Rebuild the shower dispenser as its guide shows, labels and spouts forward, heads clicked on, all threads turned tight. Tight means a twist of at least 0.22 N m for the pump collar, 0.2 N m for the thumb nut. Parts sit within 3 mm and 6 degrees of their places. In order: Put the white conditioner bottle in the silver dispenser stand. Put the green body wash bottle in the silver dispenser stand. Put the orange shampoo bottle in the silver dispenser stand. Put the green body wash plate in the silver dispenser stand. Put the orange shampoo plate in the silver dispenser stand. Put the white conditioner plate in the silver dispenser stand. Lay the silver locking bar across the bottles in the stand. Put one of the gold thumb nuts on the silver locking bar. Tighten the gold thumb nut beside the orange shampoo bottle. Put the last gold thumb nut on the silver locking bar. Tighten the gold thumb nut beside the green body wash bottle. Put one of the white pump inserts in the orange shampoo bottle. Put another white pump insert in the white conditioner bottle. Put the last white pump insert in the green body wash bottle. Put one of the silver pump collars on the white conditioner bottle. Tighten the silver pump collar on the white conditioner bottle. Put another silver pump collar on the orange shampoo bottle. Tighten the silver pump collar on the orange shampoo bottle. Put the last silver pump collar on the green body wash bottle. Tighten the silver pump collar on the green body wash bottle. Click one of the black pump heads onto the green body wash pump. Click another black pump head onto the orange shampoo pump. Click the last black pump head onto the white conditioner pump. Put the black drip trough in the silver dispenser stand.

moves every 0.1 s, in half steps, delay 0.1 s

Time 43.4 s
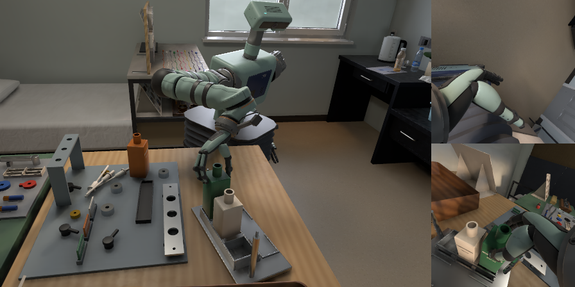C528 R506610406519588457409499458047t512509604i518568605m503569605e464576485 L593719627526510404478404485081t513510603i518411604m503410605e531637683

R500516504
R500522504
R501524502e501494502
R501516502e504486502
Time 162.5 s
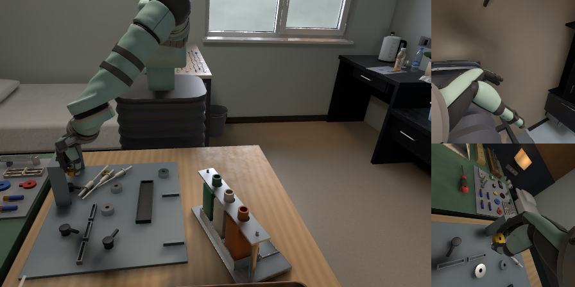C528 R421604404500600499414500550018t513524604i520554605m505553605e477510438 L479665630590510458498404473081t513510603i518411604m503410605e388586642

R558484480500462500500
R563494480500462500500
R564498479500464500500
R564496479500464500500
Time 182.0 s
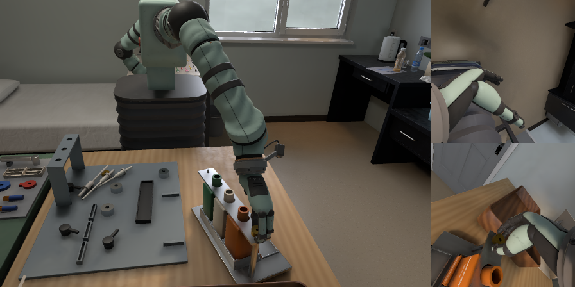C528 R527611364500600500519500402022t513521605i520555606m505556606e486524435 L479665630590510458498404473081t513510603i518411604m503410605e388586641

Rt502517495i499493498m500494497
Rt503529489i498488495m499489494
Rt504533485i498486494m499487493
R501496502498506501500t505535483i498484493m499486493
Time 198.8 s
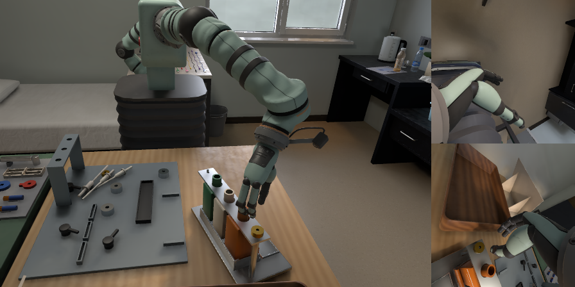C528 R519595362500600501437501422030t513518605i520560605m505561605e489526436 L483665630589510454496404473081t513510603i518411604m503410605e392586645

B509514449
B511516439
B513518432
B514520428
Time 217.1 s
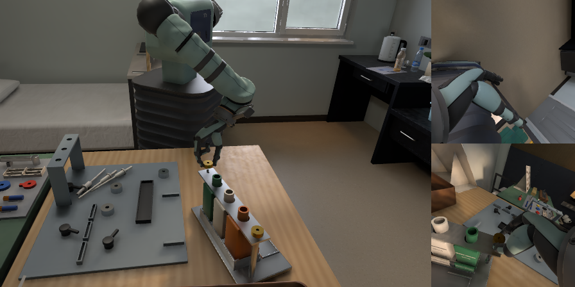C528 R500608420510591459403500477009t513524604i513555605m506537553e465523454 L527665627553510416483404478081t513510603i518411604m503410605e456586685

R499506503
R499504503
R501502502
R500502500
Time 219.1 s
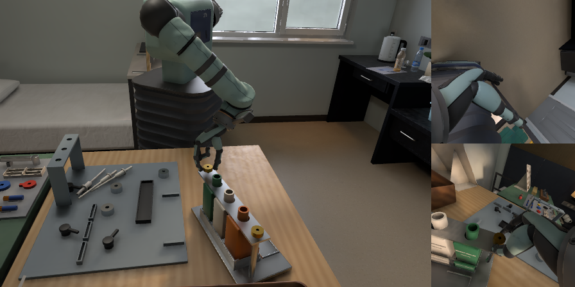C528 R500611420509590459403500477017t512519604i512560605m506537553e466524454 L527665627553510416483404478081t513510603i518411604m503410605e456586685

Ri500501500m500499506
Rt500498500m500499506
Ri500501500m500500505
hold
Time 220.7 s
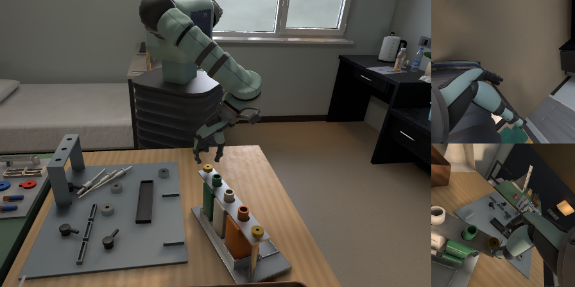C528 R500604419502600492403500477021t512516604i512562605m506536562e467522455 L527665627553510416483404478081t513510603i518411604m503410605e456586685

R500492500511500503500
R500494500506500501500
hold
hold
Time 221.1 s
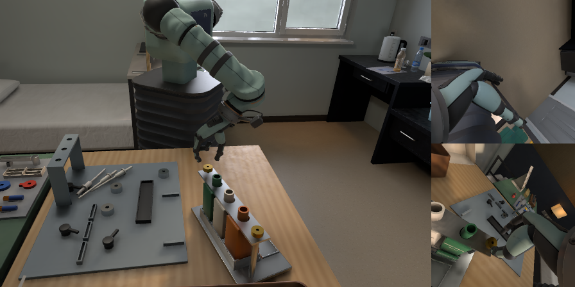C528 R500603419500600500403500477021t512516604i512562605m506536562e468522455 L527665627553510416483404478081t513510603i518411604m503410605e456586685

hold
Rt501499501i501502501m500500501
Rt500494502i501508502m499501510
Rt500485501i504517501m498512529
Rt500478499i505522499m499537540
Rt501479498i505519498m500549533
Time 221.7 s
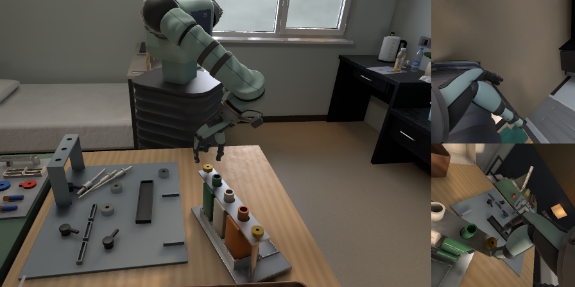C528 R500603419500600500403500477037t512507606i514574607m504540581e468522455 L527665627553510416483404478081t513510603i518411604m503410605e456586685

Ri505511498m501542516
Rm502525503
Rm501510499
hold
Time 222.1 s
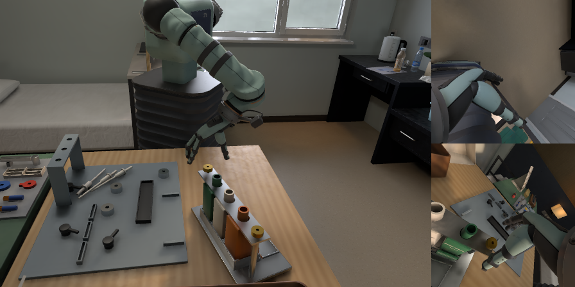C528 R500603419500600500403500477081t513490603i520588605m505587606e468522455 L527665627553510416483404478081t513510603i518411604m503410605e456586685

Rt500509501i500495501m500494500
Rt500515501i500489501m500488500
Rt499515501i500487501m500488500
Rt499511500i500489500m500489500
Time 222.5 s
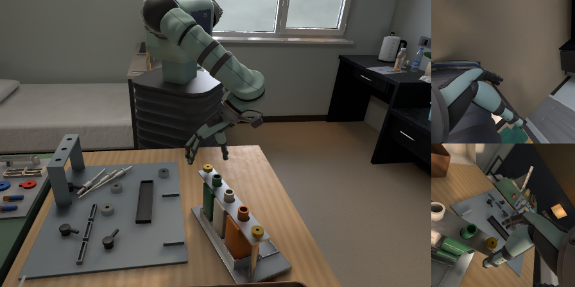C528 R500603419500600500403500477068t513500605i520581606m505581605e468522455 L527665627553510416483404478081t513510603i518411604m503410605e456586685

Rt500511500i500490500m500488500
Rt500513500i500490500m500488500
Ri500489500m500488500
Rt500504500i500494500m500495500
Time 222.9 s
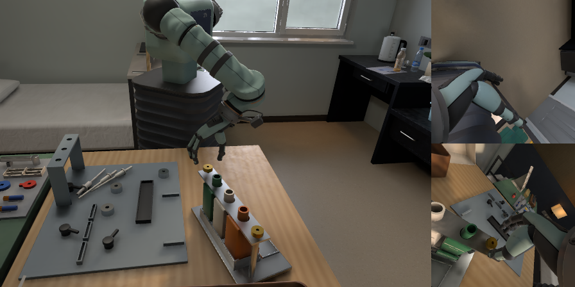C528 R500603419500600500403500477042t513514605i520568606m505567605e468522455 L527665627553510416483404478081t513510603i518411604m503410605e456586685

Rt500503500i500494500m500495500
Rt500503499i500497499m500498499
Rt500501500m500498500
Rt500505499i500496499m500497499
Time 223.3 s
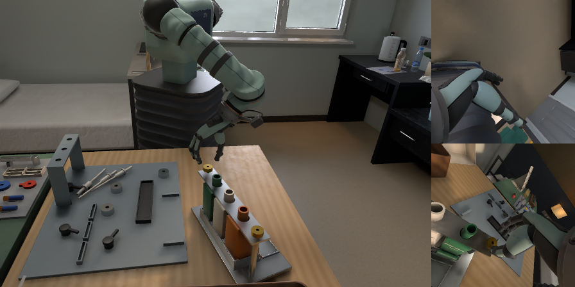C528 R500603419500600500403500477030t513519604i520561605m505561605e468522455 L527665627553510416483404478081t513510603i518411604m503410605e456586685

R499500503t500499500i500500501m500499500
R499508503
R499512503t500498500i500501500
R499510503
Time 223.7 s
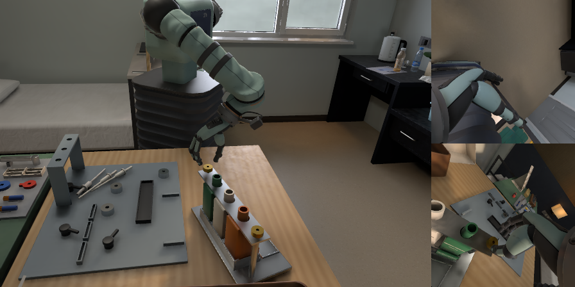C528 R500605419500600500403500477030t513518604i520561606m505560605e468523455 L527665627553510416483404478081t513510603i518411604m503410605e456586685

R499506503
R501502502
R501500502
hold
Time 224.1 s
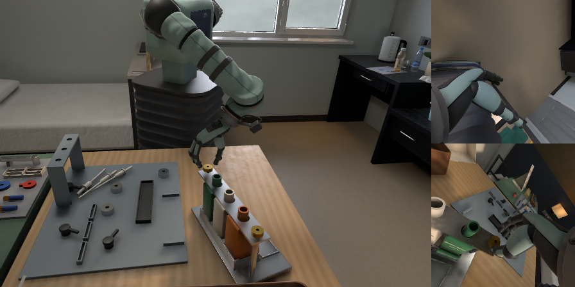C528 R500607419500600500403500477030t513518604i520560605m505560605e468524455 L527665627553510416483404478081t513510603i518411604m503410605e456586685

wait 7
R500498500
R500506500
R501514502
R499516503
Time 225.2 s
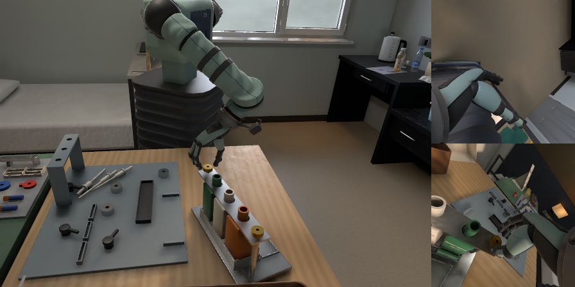C528 R500609419500600500403500477030t513518604i520560605m505560605e469525455 L527665627553510416483404478081t513510603i518411604m503410605e456586685

R500512507
R494504532
R487498548
R481496507
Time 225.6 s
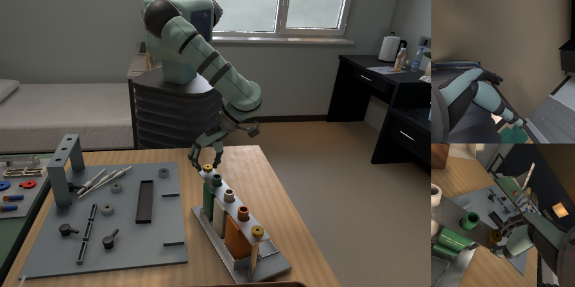C528 R498611424500600500403500477030t513518604i520560605m505560605e467524454 L527665627553510416483404478081t513510603i518411604m503410605e456586685

R482496452
R510498433
R538498441498502501500
R541498493t507508500
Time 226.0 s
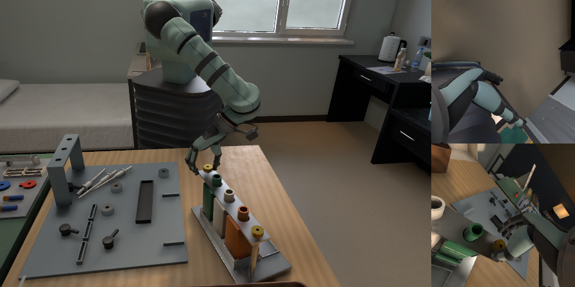C528 R500611414500600500403500478032t511515604i520560605m505560605e472528455 L527665627553509416483404479081t513510603i518411604m503410605e456586685

R526498550t502503500
R492496571
R462494564
R461494513
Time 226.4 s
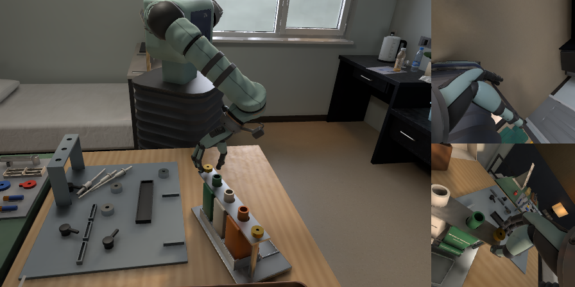C528 R499611424500600499403500478031t513518604i521562605m505561605e468525454 L527665626553510416483404478081t513510603i518411604m503410605e456586685

R476496454
R510500430
R540500440
R541500491t507507500
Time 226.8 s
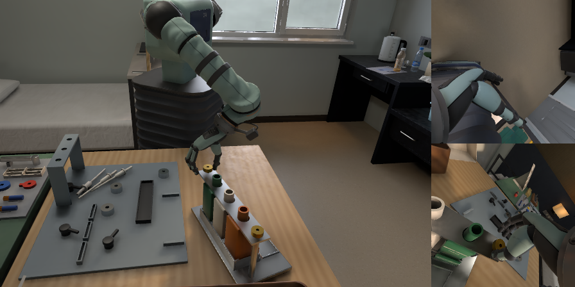C528 R500611414500600500402500478032t511516604i520561605m505561605e472528455 L527665627553509416483404479081t513510603i518411604m503410605e456586685

R525500548t502503500
R490496570t500501500
R461494567
R459492514i499497500
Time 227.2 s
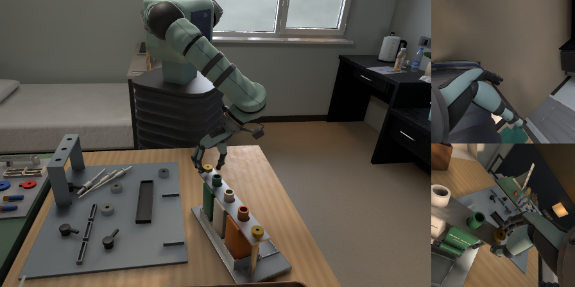C528 R499611424500600499403500478030t513519604i521562605m505561605e468525454 L527665626553510416483404478081t513510603i518411604m503410605e456586685

R474494455
R512500432
R540500440t505502500
R540500489t509507500
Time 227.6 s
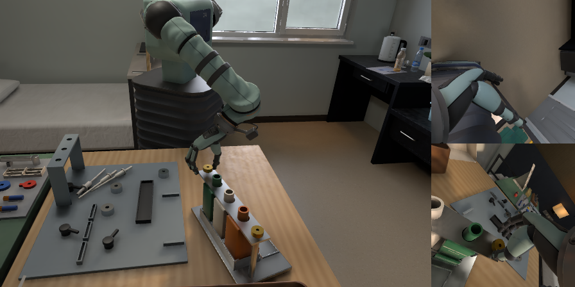C528 R500611414500600500402500478032t510516605i520560605m505561605e472528455 L527665627553509416483404479081t513510603i518411604m503410605e456586685

R527500547t503503500
R491496572t501501500
R461494567t499500500
R459494514
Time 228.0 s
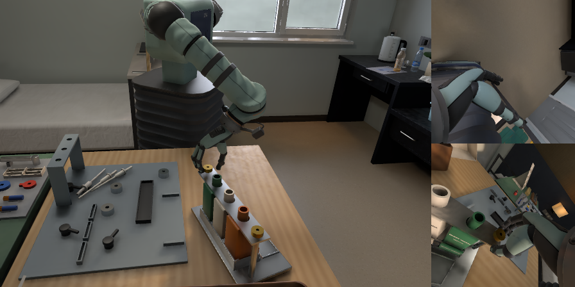C528 R499611424500600499403500478030t513519604i520562606m505561605e468525454 L527665626553510416483404478081t513510603i518411604m503410605e456586685

R476496454
R512498432
R540500440t505502500
R540500489t509507500
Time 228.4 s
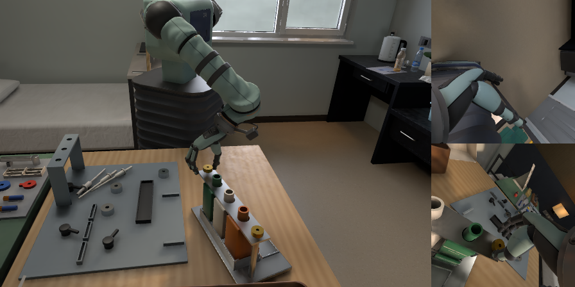C528 R500611414500600500402500478032t510516604i520560605m505561605e472528455 L527665627553509416483404479081t513510603i518411604m503410605e456586685

R525500548t503503500
R491496572t500501500
R461494567
R459494514
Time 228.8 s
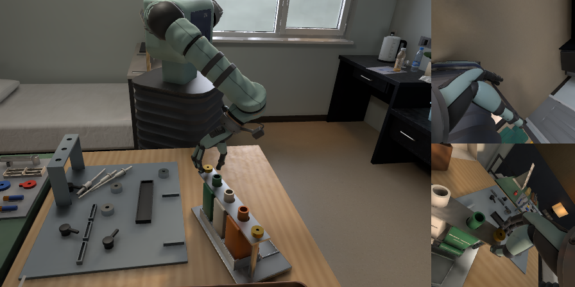C528 R499611424500600499403500478030t513519604i520562606m505561605e468525454 L527665626553510416483404478081t513510603i518411604m503410605e456586685

R476496454
R512498432
R540500440t505502500
R540500489t508507500
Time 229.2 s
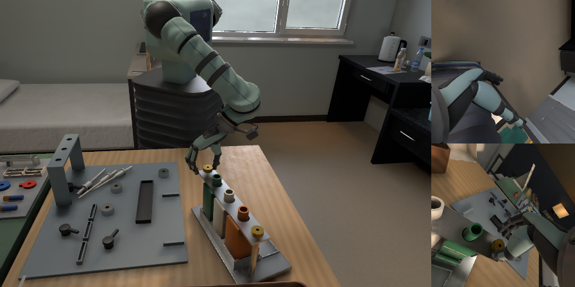C528 R500611414500600500402500478032t511516605i520560605m505561605e472528455 L527665627553509416483404479081t513510603i518411604m503410605e456586685

R525500548t503503500
R491496572t500501500
R461494567
R459494514
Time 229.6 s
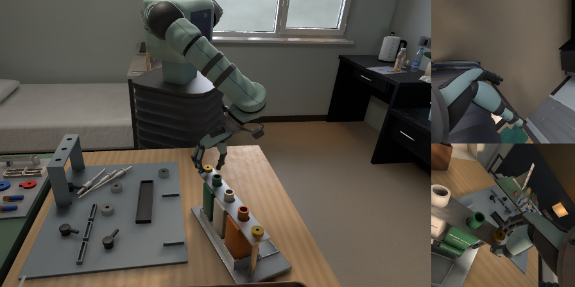C528 R499611424500600499403500478030t513519604i520562606m505561605e468525454 L527665626553510416483404478081t513510603i518411604m503410605e456586685

R476494454
R512498432
R540500440t505502500
R540502489t509507500
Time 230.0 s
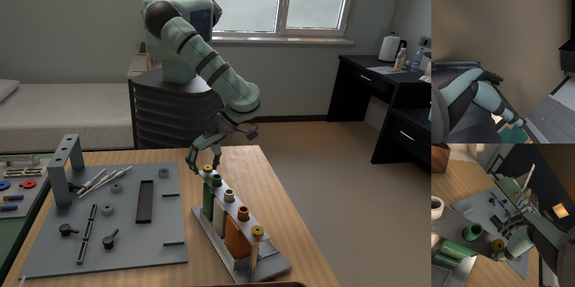C528 R500611414500600500402500478032t510516605i520560605m505561605e472528455 L527665627553509416483404479081t513510603i518411604m503410605e456586685

R525500548t503503500
R491496572t500501500
R465494569
R475492528
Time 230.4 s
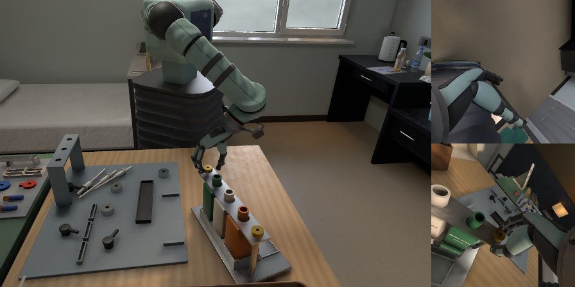C528 R499611424500600499403500478030t513519604i520562606m505561605e468525454 L527665626553510416483404478081t513510603i518411604m503410605e456586685

R497494480
R509500466
R509500473
R503498486
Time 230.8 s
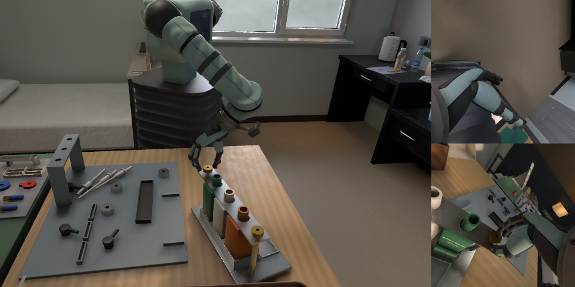C528 R500611420500600500402500478029t513519604i520560605m505561605e469526455 L527665627553510416483404478081t513510603i518411604m503410605e456586685

R501498497
hold
hold
hold
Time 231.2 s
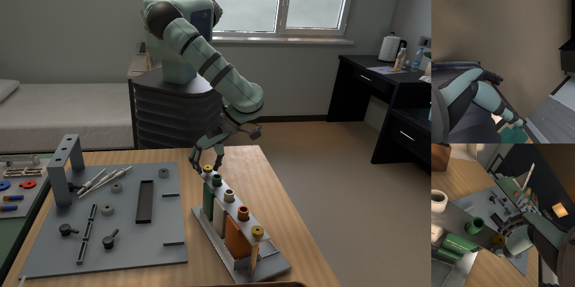C528 R500611419500600499402500478029t513519604i520560605m505561605e470526455 L527665627553510416483404478081t513510603i518411604m503410605e456586685

hold
hold
R500496500
R499494506500498500500
